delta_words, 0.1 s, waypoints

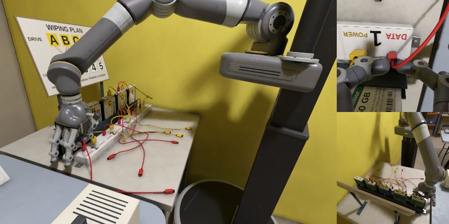R -304 387 540, 3 100 4, -30 5 -95, 7, tips 0 -17 158, 30 95 176, 0 14 160, -30 95 176. Base. Camera 454, 3 39 92, 100 -8 0

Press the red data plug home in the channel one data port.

R right 2 down 8 away 1 tipright 1 close 7t500513492i500500500m500481489r500500500 B500500500
